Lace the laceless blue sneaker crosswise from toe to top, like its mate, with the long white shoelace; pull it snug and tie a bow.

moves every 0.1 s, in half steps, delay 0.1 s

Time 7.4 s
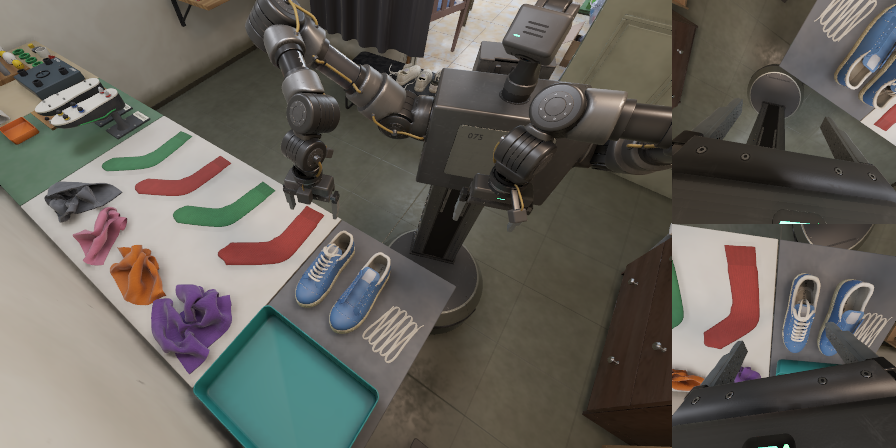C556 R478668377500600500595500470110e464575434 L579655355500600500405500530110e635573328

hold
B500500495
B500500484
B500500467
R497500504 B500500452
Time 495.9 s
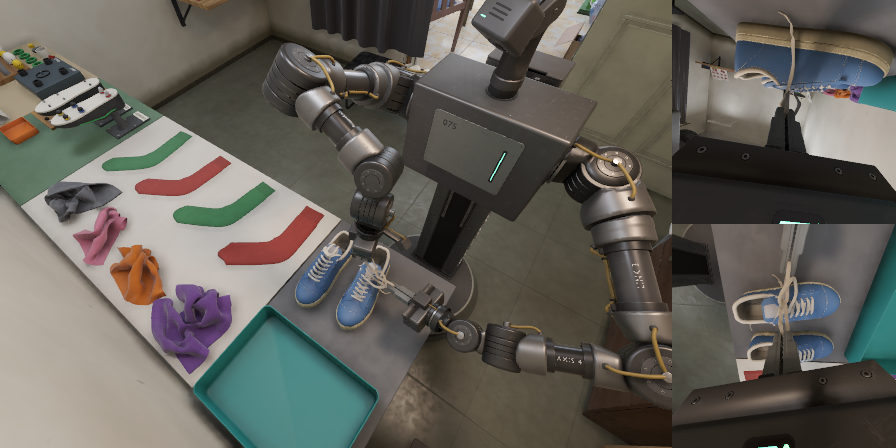C556 R511681348501600499464500407001e477583391 L528700336431526568430500429001e631654274

R459514512487514469500 L521502483
R460518513482514464500 L520502486501496502500
R463518516481514462500 L519502488503496501500
R470516517483514466500 L518502491504496503500
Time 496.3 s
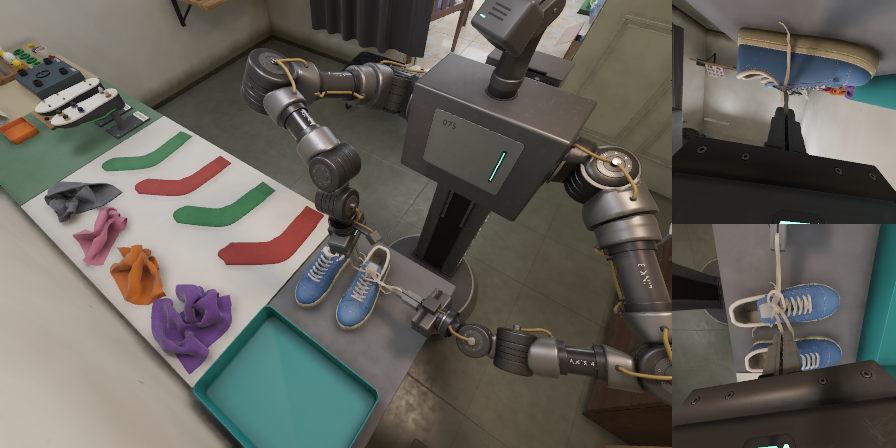C556 R504684350522597489456499410001e460592405 L532700333429524566432500427001e638655274

R479512513487512473500 L517502489502496504500
R490506507 L517502489502496504500
R498502501497502495500 L517502489501496502500
L518504491503496501500
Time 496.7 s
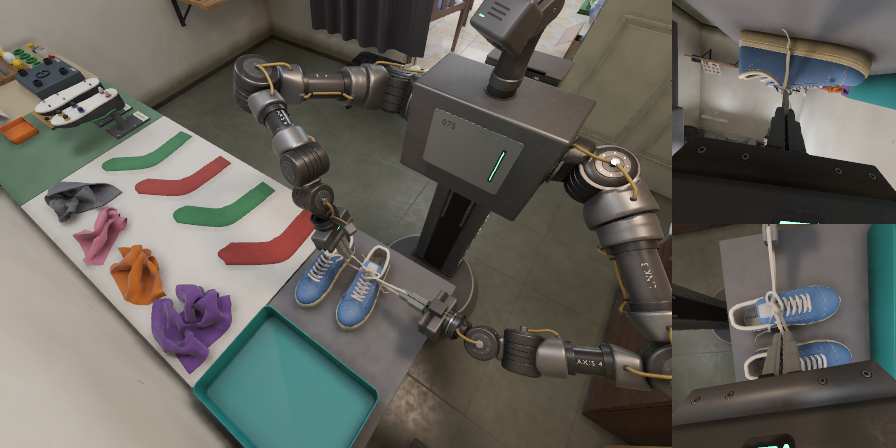C556 R500686353535591480450500413001e450602420 L535701331426522564434499425001e642656274

L514504493
L509502496501498502500
L505500497
L504500498
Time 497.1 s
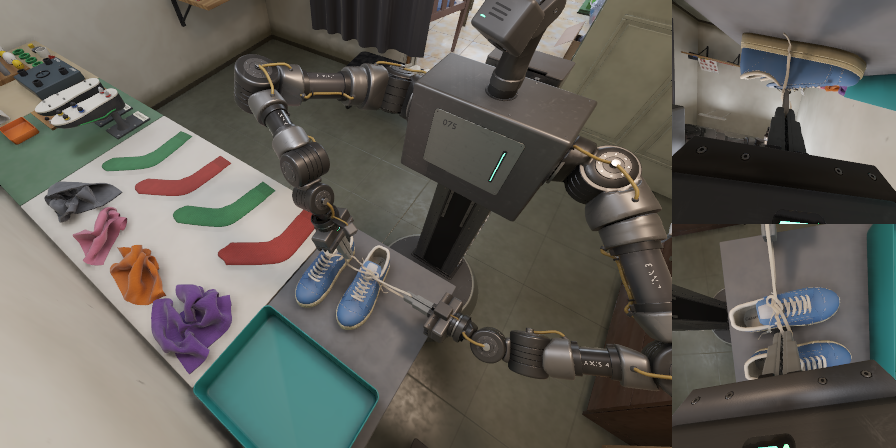C556 R500686352535591480450500413001e450602420 L537701329425521563436500424001e646656275

hold
hold
hold
hold
R496504504498500496500 L500502500
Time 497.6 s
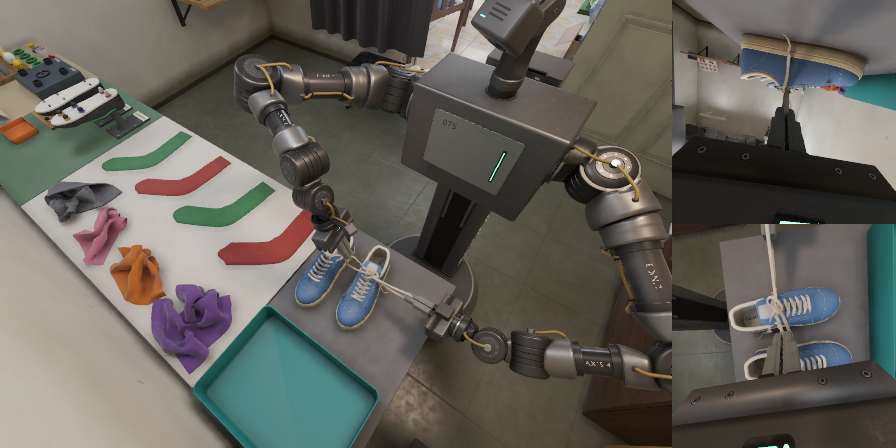C556 R500686352535591480450500413001e450602420 L538701329425521563436499423001e646656275

R491510509494500492500e490510525 L503506501499498498500
R483516515491500487500e481526543 L504510500
R479520520489500483500 L507512501498496496500
R477524521488500481500 L509516500498496496500
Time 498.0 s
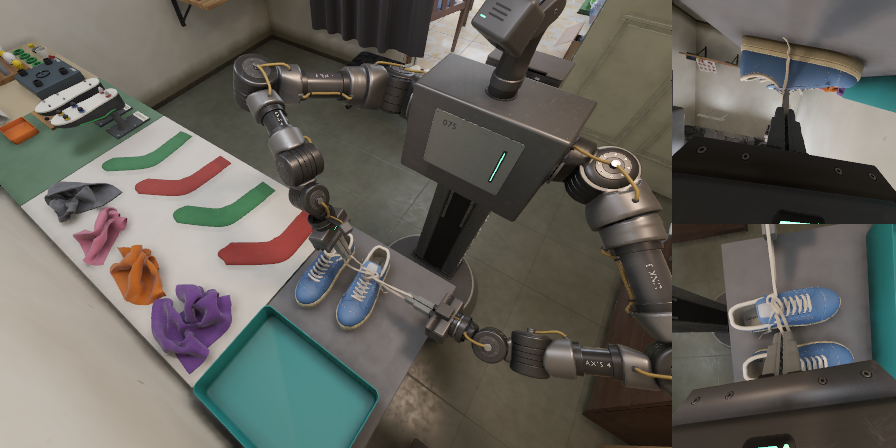C556 R499688354539589477450500413001e448604424 L538702329425522562436500423001e647657275

R477526521487500479500 L512520501498494496500
R479528517489500479500 L513524500496494497500
R480530514489500479500 L513522500496494496500
R483534511488500481500 L513524498496496496500
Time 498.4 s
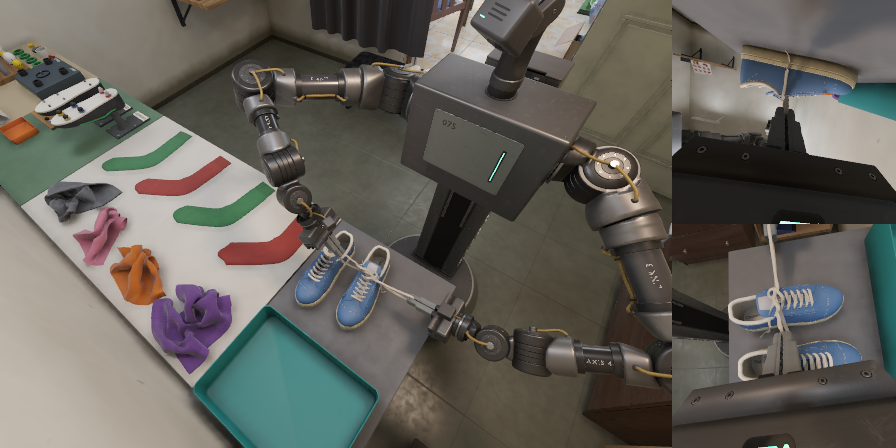C556 R494693357551581470450500413001e443614436 L540706329423524559439500421001e649658276

R483534511488500481500 L511522499497496495500e504498500
R487528509490500485500 L511524499498496496500
R489518505492500488500 L512520501496494497500
R495510503 L512520501496494497500
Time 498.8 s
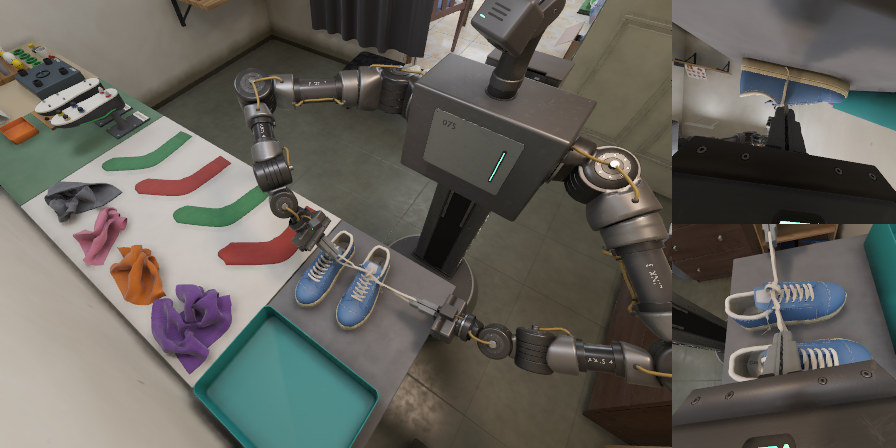C556 R491699360560572465450500413001e441623443 L542710329422528556442500419001e650658276

L511516499498496496500
L506512499498498496500
L504510500
L503504501
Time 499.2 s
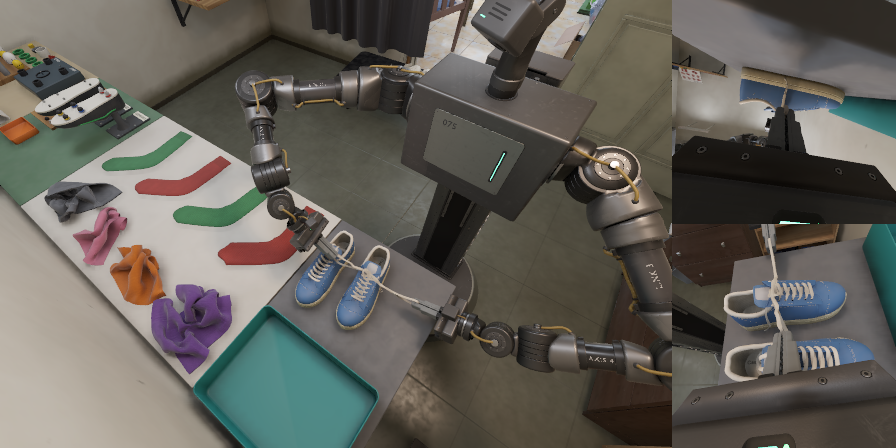C556 R490700360562569464450499413001e441625444 L544714329421530553444500417001e652659277

hold
hold
hold
hold
hold
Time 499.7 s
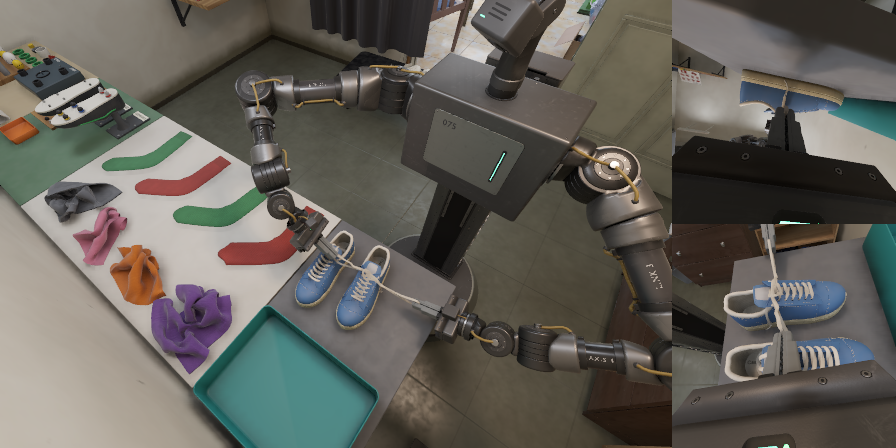C556 R490700360562570464450499413001e441625444 L545714329421531553444500417001e652659277

R495498503 L505500497
R492496506 L510502493
R488496508 L513504491
R488496508 L514504493
hold
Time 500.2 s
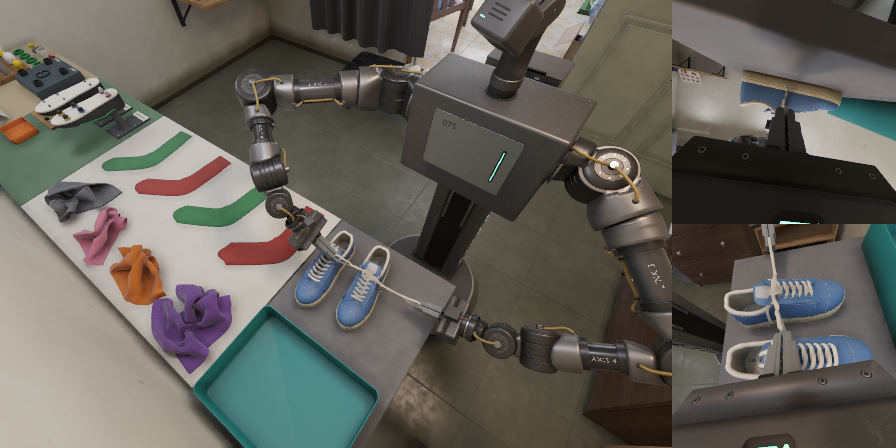C556 R489700361562570464450499413001e441625445 L546715328421531553444500417001e653659277

L504500498
hold
hold
hold
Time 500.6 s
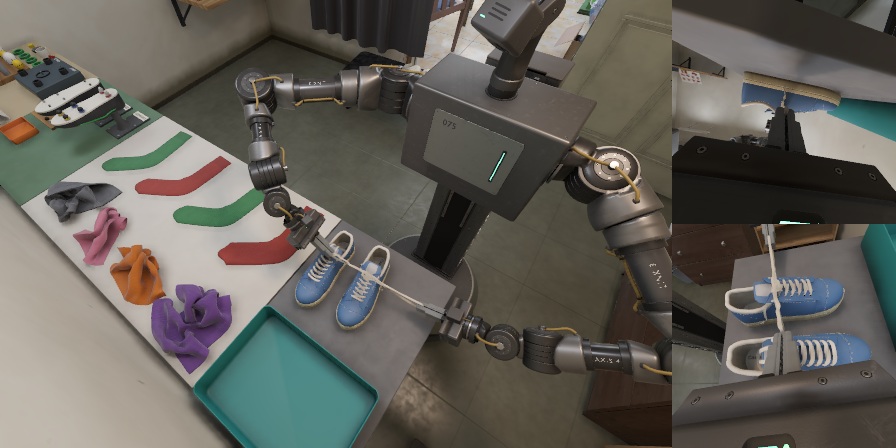C556 R488700361562569464450499413001e441624446 L547715327421531553444500417001e654659277

hold
hold
hold
hold
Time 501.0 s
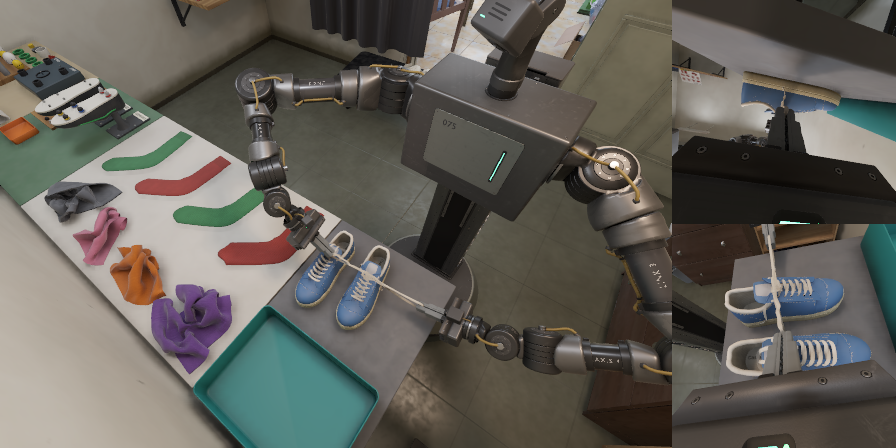C556 R488700361562570464450499413001e441624446 L547715327421531553444500417001e654659277

R496500502 L505500497
R495498503 L513502494
L516504492
L516504492
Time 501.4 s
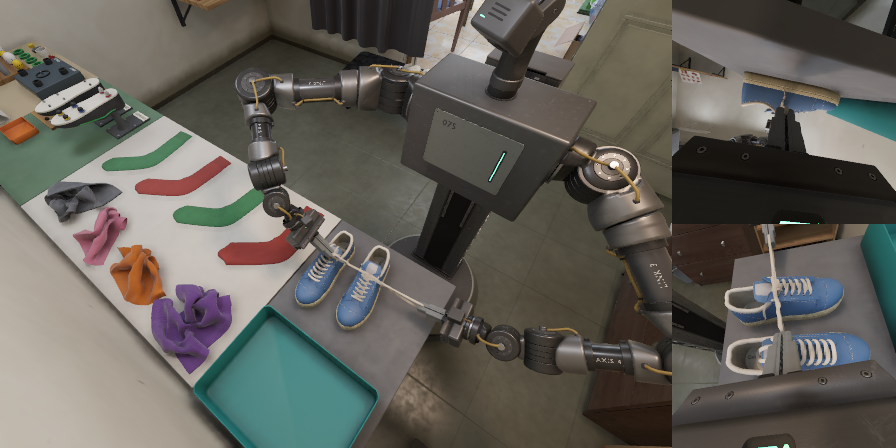C556 R487700362562569464450499413001e441624446 L548715327421531553444499417001e655658277

R500500500502500499500
hold
L500500500
hold
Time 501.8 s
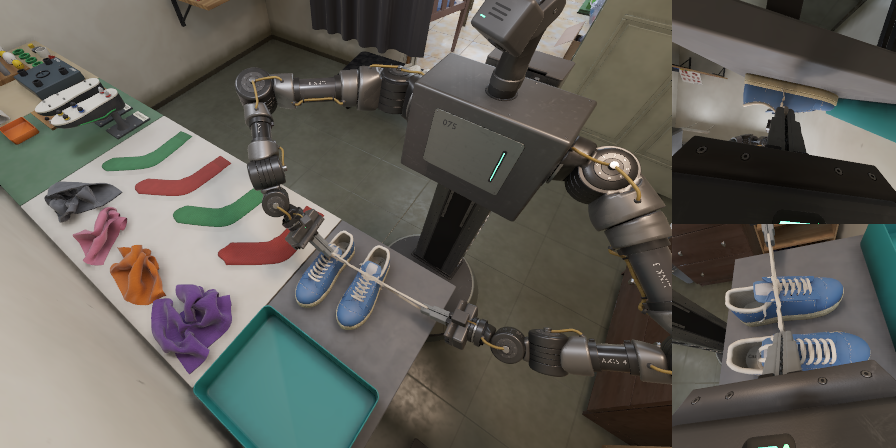C556 R487699362562570464450500413001e441624446 L550715326421531553444500417001e657658278

hold
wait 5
R499498503 L509502496
R496498504 L514504493
L513504494
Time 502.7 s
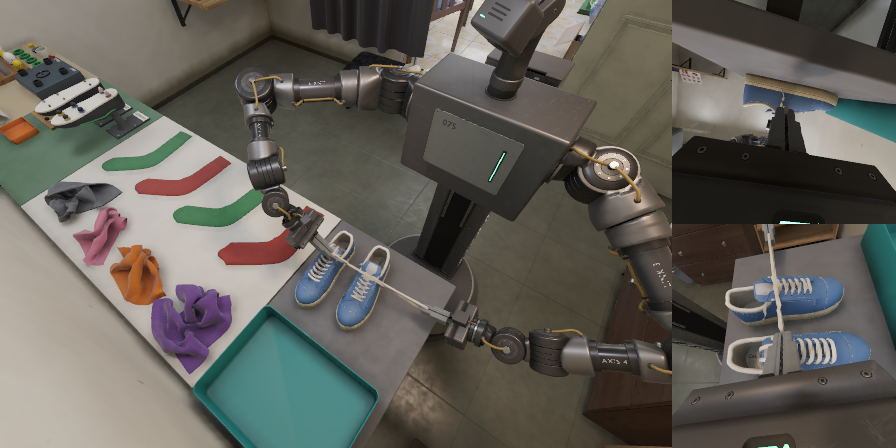C556 R487699362562569464450500413001e441624446 L551716325421531553444500417001e657658278

hold
hold
L503500496
hold
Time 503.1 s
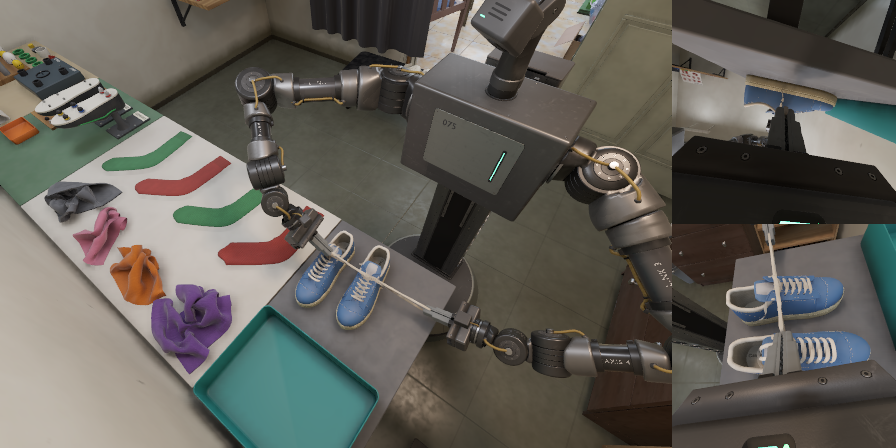C556 R487699362563569464450500413001e441624446 L552716325421531553444500417001e659658278

hold
hold
hold
hold
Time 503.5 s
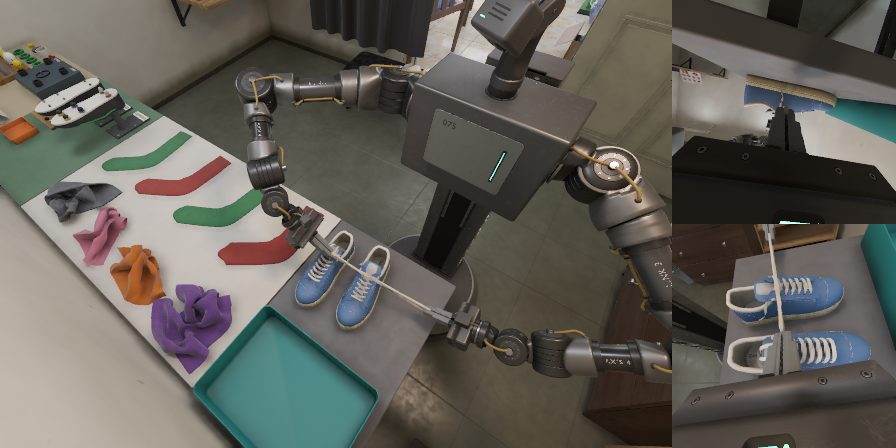C556 R487699362563569464450500413001e441624446 L552716325421531553444500417001e659658278

hold
R495498503 L505502497
R493498504 L509502496
L509502496
